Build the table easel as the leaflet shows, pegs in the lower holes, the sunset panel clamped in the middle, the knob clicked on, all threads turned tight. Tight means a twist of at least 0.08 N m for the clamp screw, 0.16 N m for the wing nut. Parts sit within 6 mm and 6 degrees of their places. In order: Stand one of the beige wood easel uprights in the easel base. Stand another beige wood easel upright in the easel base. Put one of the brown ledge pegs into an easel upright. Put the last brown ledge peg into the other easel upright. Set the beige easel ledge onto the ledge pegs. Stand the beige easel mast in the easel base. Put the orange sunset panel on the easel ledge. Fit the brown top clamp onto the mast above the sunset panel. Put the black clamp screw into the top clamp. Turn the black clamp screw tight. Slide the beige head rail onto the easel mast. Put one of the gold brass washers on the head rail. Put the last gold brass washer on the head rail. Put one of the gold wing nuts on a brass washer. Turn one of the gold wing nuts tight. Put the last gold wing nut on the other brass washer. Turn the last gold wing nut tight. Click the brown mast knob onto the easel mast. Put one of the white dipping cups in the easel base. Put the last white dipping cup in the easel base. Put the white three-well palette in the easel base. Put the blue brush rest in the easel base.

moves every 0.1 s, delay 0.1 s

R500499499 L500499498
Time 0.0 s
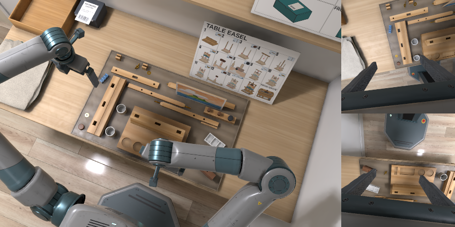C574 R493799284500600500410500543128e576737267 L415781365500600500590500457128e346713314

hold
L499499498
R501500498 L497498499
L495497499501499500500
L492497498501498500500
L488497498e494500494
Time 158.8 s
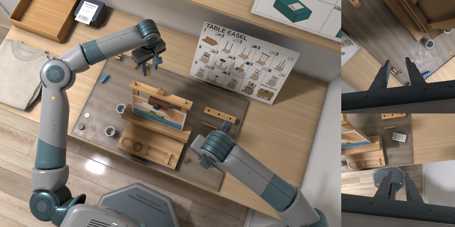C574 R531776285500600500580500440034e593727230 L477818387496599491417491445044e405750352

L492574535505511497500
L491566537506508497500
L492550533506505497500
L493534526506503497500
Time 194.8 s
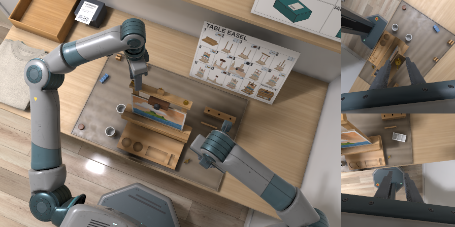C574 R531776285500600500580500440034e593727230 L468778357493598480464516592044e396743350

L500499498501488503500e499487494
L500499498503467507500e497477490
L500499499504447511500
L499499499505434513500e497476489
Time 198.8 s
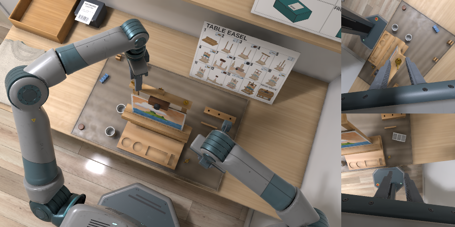C574 R531776285500600500580500440034e593727230 L468778357492598480464516592044e402704323

L499499499500500500460
L499499499500500500460
L499499499500500500488
hold
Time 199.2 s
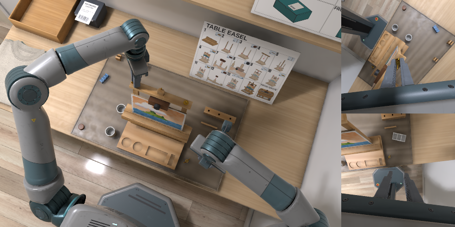C574 R531776285500600500580500440034e593727230 L468778357492598480463516592012e402704324

hold
L499499499500508498500e496511511
L499499499498528494500
L499499500496548490500
L499499500495561487500
L499499500494566486500
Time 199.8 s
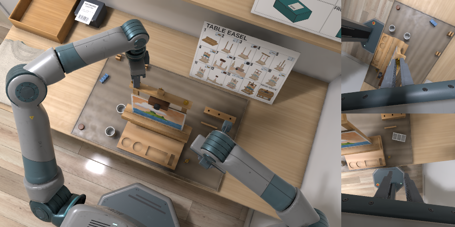C574 R531776285500600500580500440034e593727230 L468778357492598481487518597012e399708327

L499499499494568486500
L499499499495568486500e494525521
L499499499495568486500e497520516
L499499499495567486500e499517513
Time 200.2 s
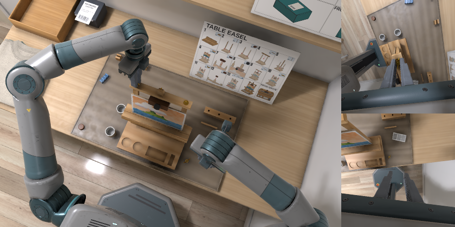C574 R531776285500600500580500440034e593727230 L468778357492598480558520579012e395716335

L499499499495568486500
L499499499495568486500e500521514
L499499499494569486500
L499499499494569486500e502522514
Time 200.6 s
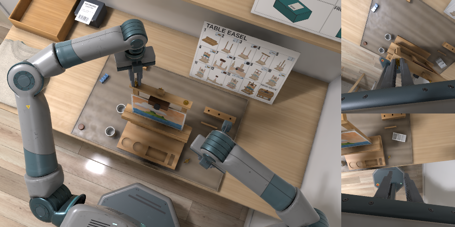C574 R531776285500600500580500440034e593727230 L468778357492598481598511516012e394722339

L499499499494569486500
L499499499495569486500
L499499499495569486500e503521512
L500499499495569486500
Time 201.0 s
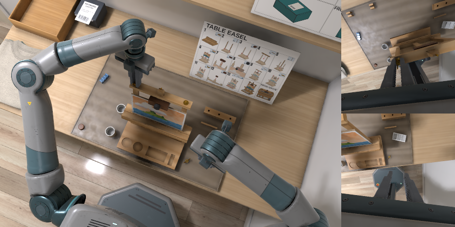C574 R531776285500600500580500440034e593727230 L468778357493598480582495443012e394729343

L500499499495570486500
L500499499495570486500e508521511
L499499499495570486500
L499499499495569486500e506517508
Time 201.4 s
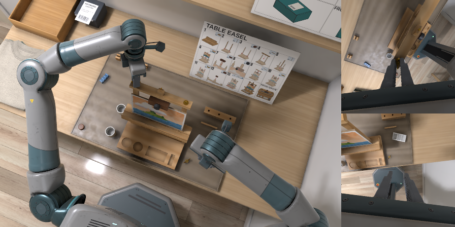C574 R531776285500600500580500440034e593727230 L468778357493598480518482403012e394736347

L499499499495569486500
L499499499495569486500e506512505
L499499499495569486500e505507503
L499499499495570486500e503502501
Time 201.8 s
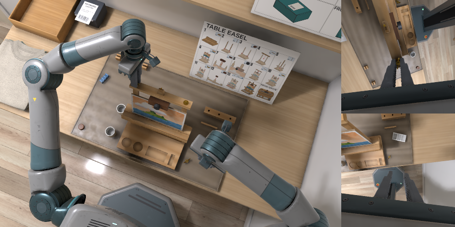C574 R531776285500600500580500440034e593727230 L468778357493598480444480420012e396741349

L500499499495570486500e503501501
L500499499495570486500e503501501
L500499499495569486500e503500500
L499499499495569486500e502501500
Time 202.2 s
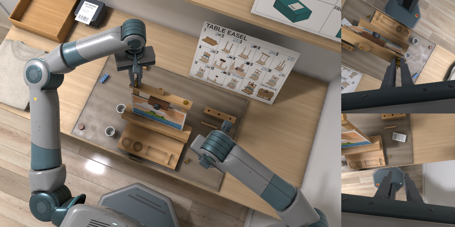C574 R531775285500600500580500440034e593727230 L468778357492598480402489484012e396742350

L499498499494569486500e502501500
L499498499494570486500e502501500
L499498499494570486500e502501500
L499498499495563487500e502501500
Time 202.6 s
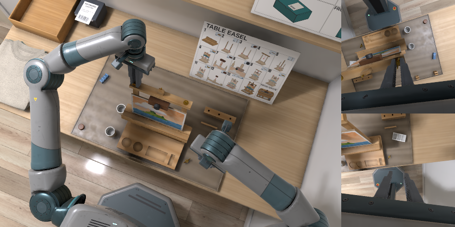C574 R531776285500600500580500440034e593727230 L468778357492598480418505557012e396742350

L499498499497544491500
hold
hold
hold
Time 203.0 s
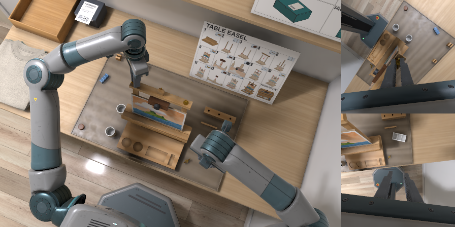C574 R531776285500600500580500440034e593727230 L468778357492598480461515591012e396742350

hold
L500498499500500500532
hold
hold
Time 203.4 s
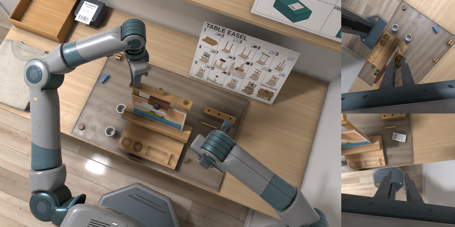C574 R531776285500600500580500440034e593727230 L468778357492598480463516592030e396742350

hold
L499500499
L499500499501485503500e498486494
L499500499503463507500e496478491
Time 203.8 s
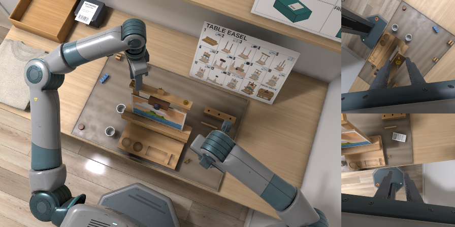C574 R531776285500600500580500440034e593727230 L468778357492598480463516592044e396742350

L499499498505443511500
L499498498506433513500e497477489
L499499499506429514500
L499499499506428515500e500478488
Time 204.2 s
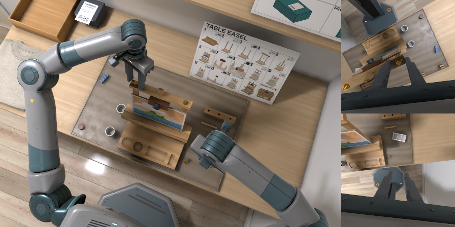C574 R531776285500600500580500440034e593727230 L468778357492598480417505556044e394735347

L499499500506427515500
L499499499506428514500e502477488
L499498499506428514500
L499498499506428514500e503477486
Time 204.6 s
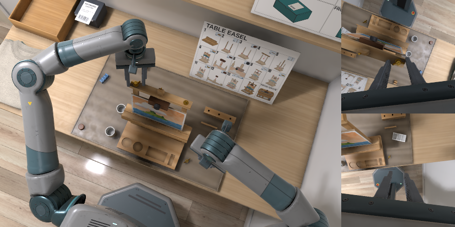C574 R531776285500600500580500440034e593727230 L468778357492598480403488479044e394728343

L499499499506429514500
L499499499506431514500
L499499499505432514500
L500499499506431514500e507482487
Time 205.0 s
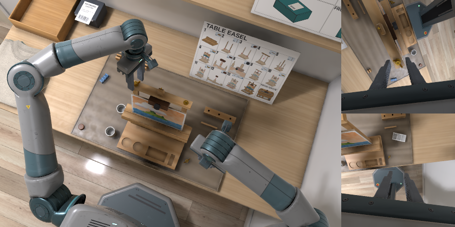C574 R531776285500600500580500440034e593727230 L468778357492598480449479417044e394721338

L499499499506429514500
L499499499506428514500e510477482
L499499499506428514500
L499499499506428514500e514477480
